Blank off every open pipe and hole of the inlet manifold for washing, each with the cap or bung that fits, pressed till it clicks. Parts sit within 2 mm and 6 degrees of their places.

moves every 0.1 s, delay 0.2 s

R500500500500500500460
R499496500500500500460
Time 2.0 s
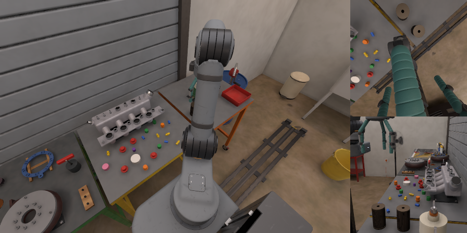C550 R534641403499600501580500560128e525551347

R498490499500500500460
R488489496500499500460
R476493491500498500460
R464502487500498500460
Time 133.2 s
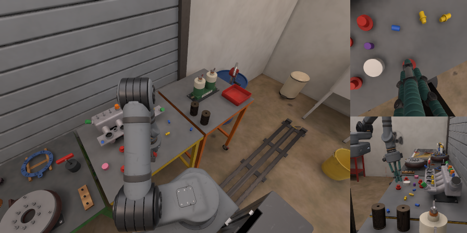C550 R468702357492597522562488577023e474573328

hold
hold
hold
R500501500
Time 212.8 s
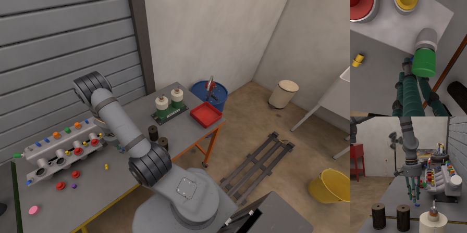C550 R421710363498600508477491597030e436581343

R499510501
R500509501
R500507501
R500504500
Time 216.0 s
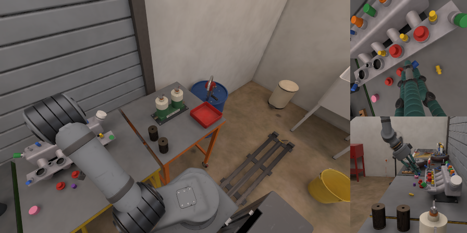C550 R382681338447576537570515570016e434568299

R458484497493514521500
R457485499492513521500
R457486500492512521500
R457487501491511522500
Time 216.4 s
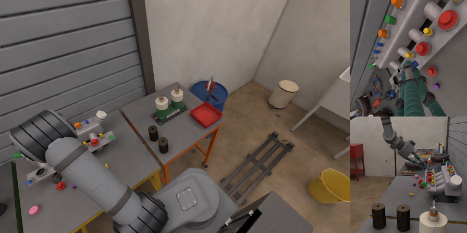C550 R364674337434562543574544551016e429574293

R457487502490510522500
R458488505490509522500
R459490507489509523500
R459492508489508523500
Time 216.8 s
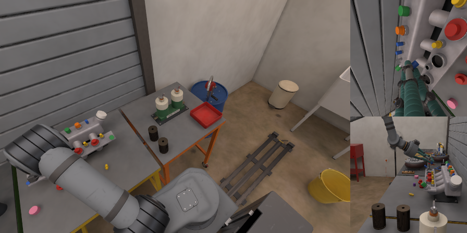C550 R345668338424545547562572531016e423584290

R460493510489506522500
R461496512488505522500
R463499515488504523500
R470505515490502520500
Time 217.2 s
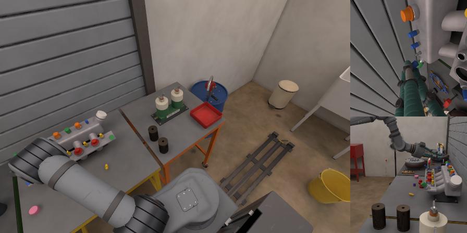C550 R327665342418525550535593511016e416598291

R478512514492501515500
R487515510495500509500
R495515505498500504500
R500510502
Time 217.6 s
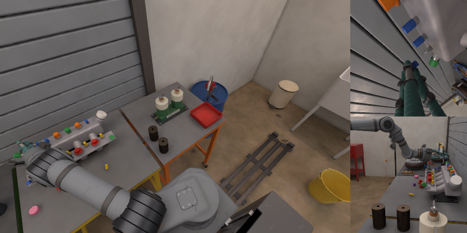C550 R315667347415510551509600496016e412616295

hold
hold
hold
hold
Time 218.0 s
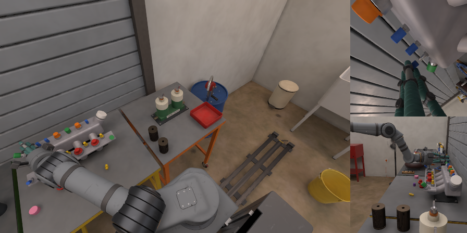C550 R314671348414508551507600496016e411619295

hold
R500501500
hold
hold
hold
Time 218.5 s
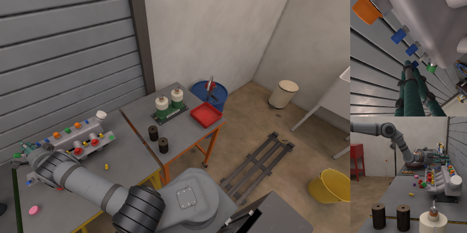C550 R314671348414509551507600496016e411619295

hold
R500501500
R500503500
R500505500
R500505500
R500505500
R500506500
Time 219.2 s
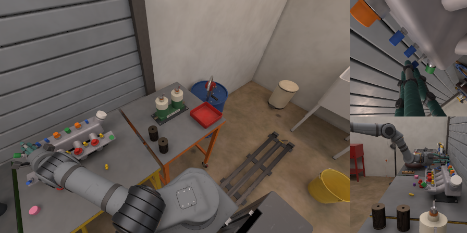C550 R314673348414509551507600496016e411620296

R500507500
R499506500
R500505500
R500506501
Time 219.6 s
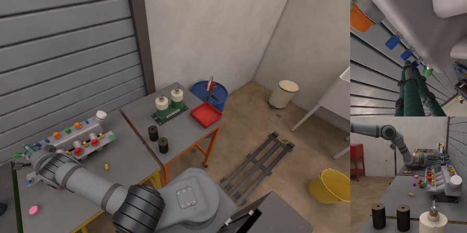C550 R314675348414509551507600496016e411623296

R500506501
R500507501
R500510501499500499500
R499512501
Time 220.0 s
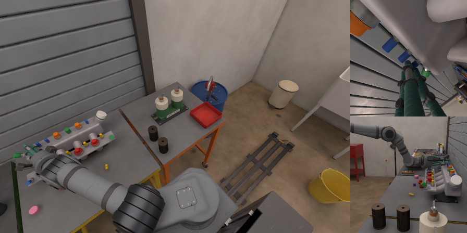C550 R314676348414507551506600496016e411625296

R499514501
R499517501
R499519501
R499521501
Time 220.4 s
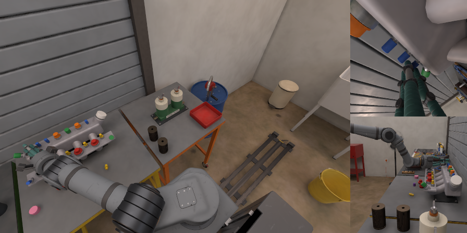C550 R313676348414506551505600497016e410627297

R499523501
R499525501
hold
hold
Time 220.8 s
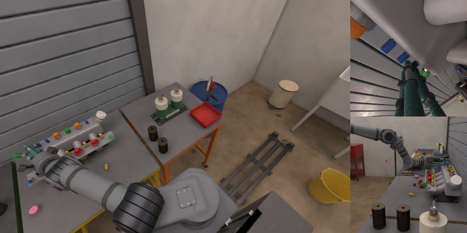C550 R313677349414504551503600498016e409629297

R499524501
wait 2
R499512501
R499502501
R500500501
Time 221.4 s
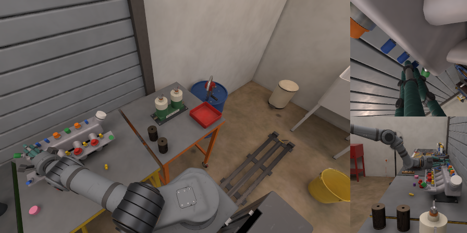C550 R313677348414504551503600498016e410628297

hold
hold
R500500501500500500511
hold
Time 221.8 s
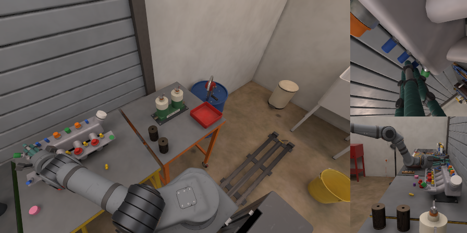C550 R314676348414509551507600495016e411624296

R499500501499500500500
hold
hold
hold
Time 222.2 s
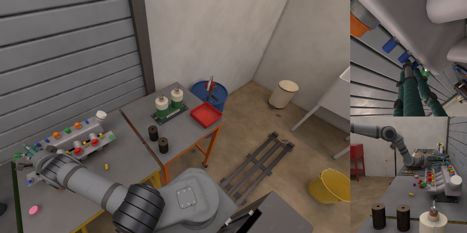C550 R314676348414509551507600495027e411624296

hold
hold
R500495500500500500503
R501487500500500499500
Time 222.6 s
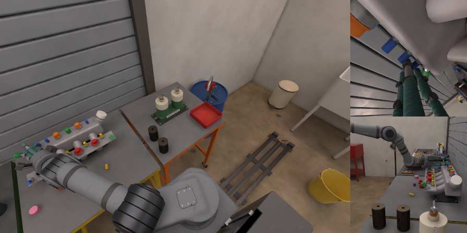C550 R314676348414509550507600495027e411624296

R506480497501500495500
R513477494502499491500
R523483491504497484500
R532491490505496478500
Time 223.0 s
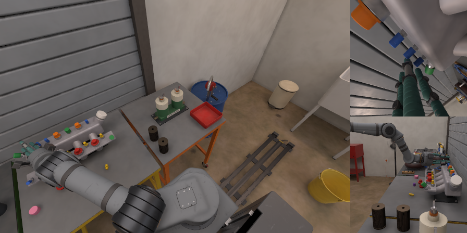C550 R316670347414513550512599496030e412611295

R537497490506495476500
R539502491506493476500
R540505491505492476500
R541507492504491476500
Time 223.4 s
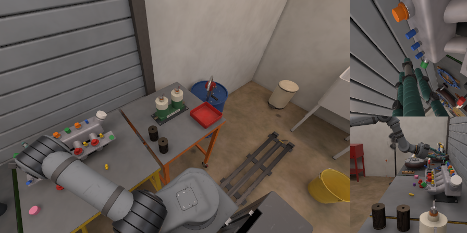C550 R330666343419535547542590505030e419588294

R542509493504490476500
R543510495503489476500
R542512496502488477500
R542513497502487477500
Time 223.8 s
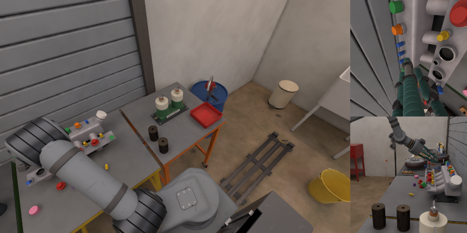C550 R348669339430560539569570518030e427573295

R542515498501486478500
R541516499500485478500
R539517502499485479500
R536518503499486481500
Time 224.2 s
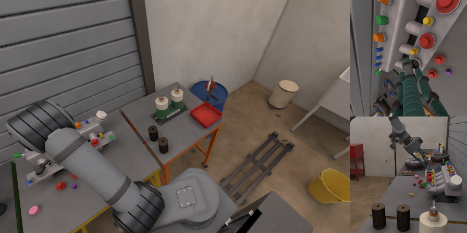C550 R366675338446579528583544534030e432566301

R527515503499489486500
R517509502499493492500
R511507501499495495500
R507506502499496495500
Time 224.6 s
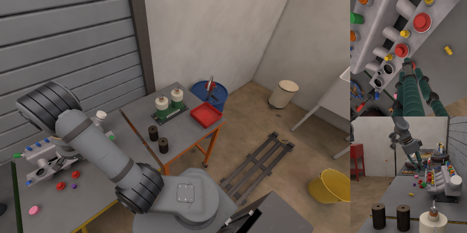C550 R379681338462591519583524550030e433563310

R507506502498496495500
R510506502498496496500e510504521
R512507501499496496500e510505516
R511507499499495496500e508506512
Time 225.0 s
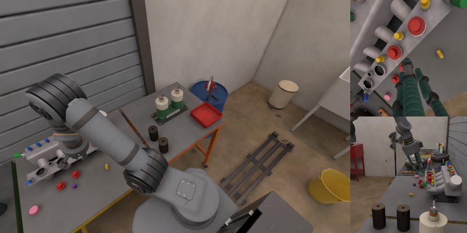C550 R383683339468594515582519554030e436564318

R512510499498493494500e507509513
R518517501496489489500e505515518
R523522504495486486500
R523526506494484485500
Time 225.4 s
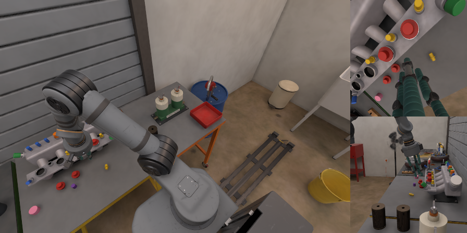C550 R388687340476596511578513561030e438568324

R520529506493483485500
R514530506493485488500
R509527506495489492500
R506521504497494496500
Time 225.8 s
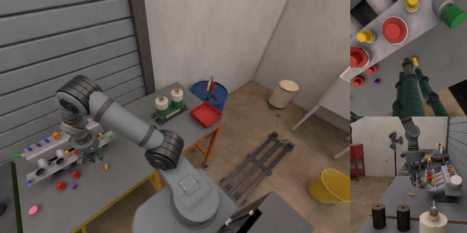C550 R397699342496600498564504577030e433580332

R503515501499497498500
R500508500
hold
hold
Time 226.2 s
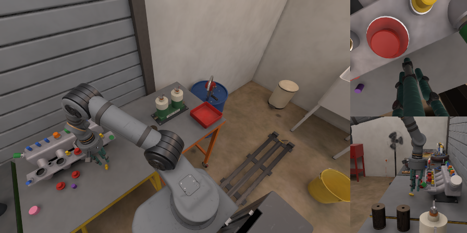C550 R400707343503600494557504582030e430587335

hold
hold
hold
R500500499
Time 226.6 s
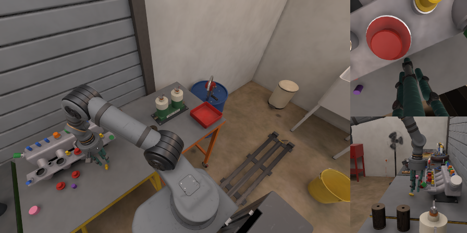C550 R399707343503600494557503582030e430586335

R500499499
hold
hold
hold
R500506500
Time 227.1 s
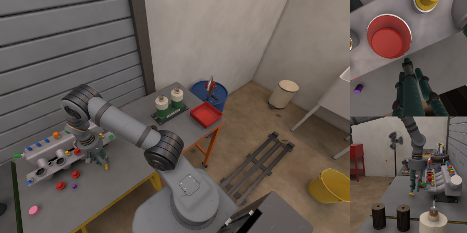C550 R399707343503600494557503582030e430586334

R500512499
R500513499
R500512500500501501500
R500512500
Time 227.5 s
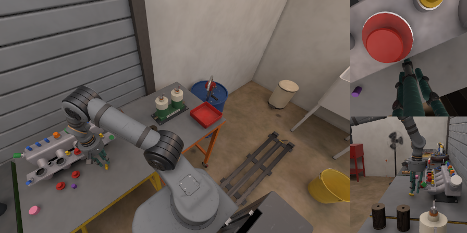C550 R399711343503600494557503582030e429589335

R501512499500500500500
R500509499
R500506500
hold
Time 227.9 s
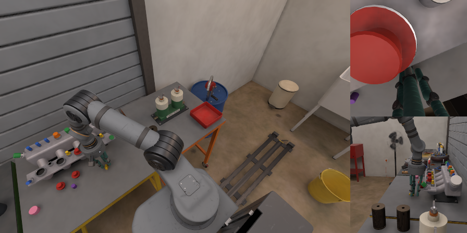C550 R399716343503600494558503582030e428593335

R500501500
hold
hold
R500501500500500500470
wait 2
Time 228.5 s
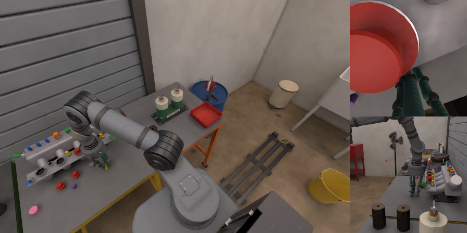C550 R399716343502600494558503582030e427593335

hold
hold
hold
hold
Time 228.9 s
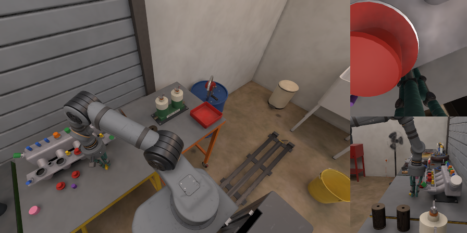C550 R399717343502600494558503582017e427593335

hold
R500496500
R500490500
R500482499501500503500
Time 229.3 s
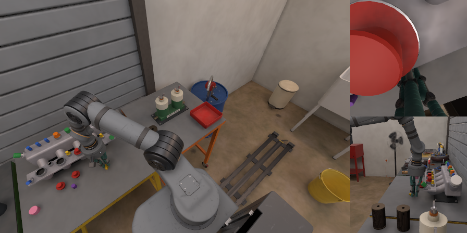C550 R399717343502600494558503582016e428593335

R499475495502499507500
R495472491504498512500
R491475487505498517500
R488479487507497520500
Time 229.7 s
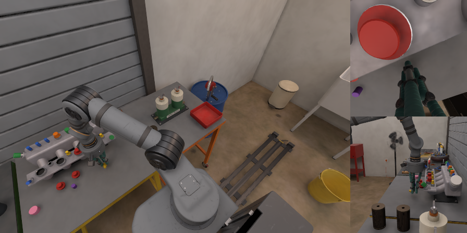C550 R399708341494600497556506582015e433582332

R486482489508496520500
R485483489508495519500
R480481487509495519500
R475480485511494519500
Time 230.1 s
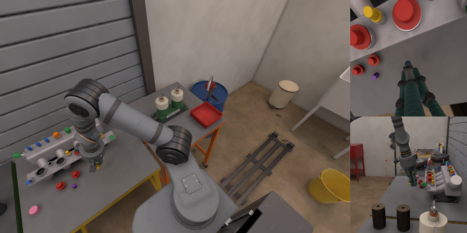C550 R394699336466594508550510586015e446577325

R472481484514493519500
R470481487516494518500
R470481490518496516500
R469482492519497514500
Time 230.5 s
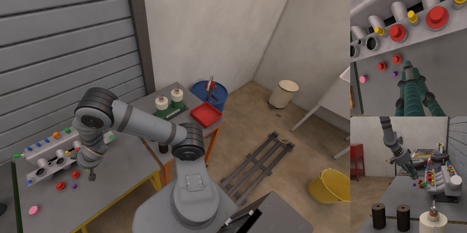C550 R383690331440578520539506592015e449578315

R468483493521499513500
R467484495522501512500
R467484497523503511500
R467485499523506510500
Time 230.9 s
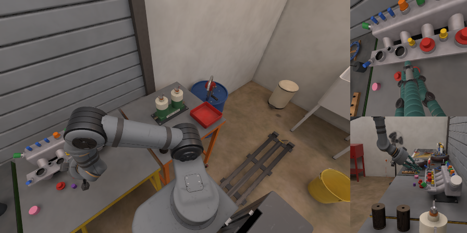C550 R370682328426556538537487592015e441587302

R467487501523509510500
R466489503523510510500
R467492505522512510500
R469496506521514510500
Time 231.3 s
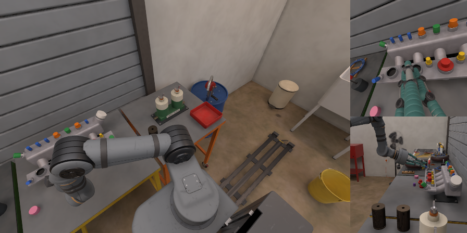C550 R355676328425528560549463579015e430603290

R474503506518513510500
R481511505514510508500
R489514504509506505500
R496514502
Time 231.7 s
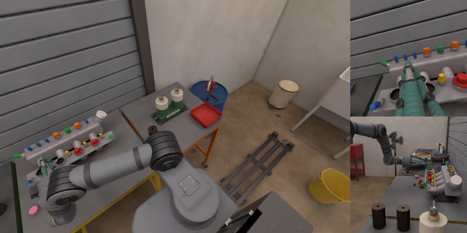C550 R344676331438498578569451554015e420630283

R499510501
hold
hold
hold
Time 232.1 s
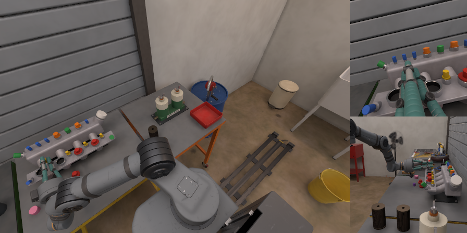C550 R342680332440492580572450549015e418638283

R500501500
R500502500
R499504500501500500500
R499505500
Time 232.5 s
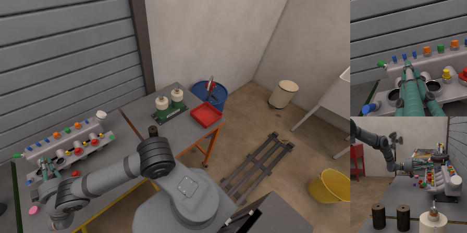C550 R342681332440493580572450549015e418638283

R499506500
R500506500
R500506500
R500506500
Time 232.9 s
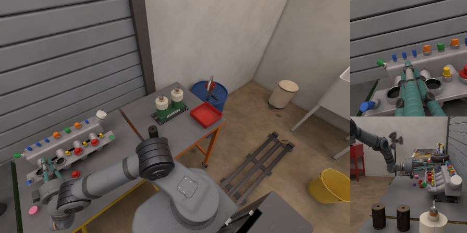C550 R341683332440492580572450548015e418641283

R500506500
R500508500
R500510500
R500511500
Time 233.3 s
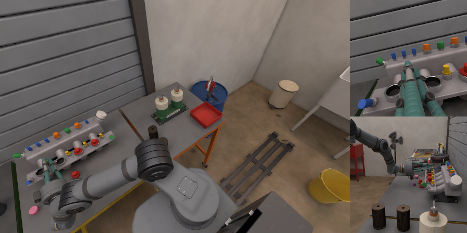C550 R341684332440491580572450548015e418644283

R499512500
R499515501
R499516501
R500518501
